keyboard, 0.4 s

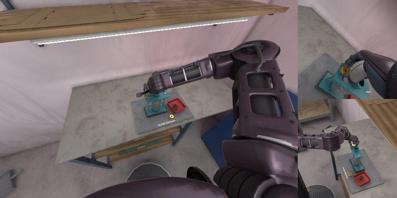R -7 434 366, 0 100 0, -30 0 95, 20, tips 12 23 104, 20 55 105, 6 55 105, -8 34 49, -18 33 44. Base. Head -7 52. Camera 1524, 0 78 62, 100 0 0

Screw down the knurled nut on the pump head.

> a1 s1 e44 x15
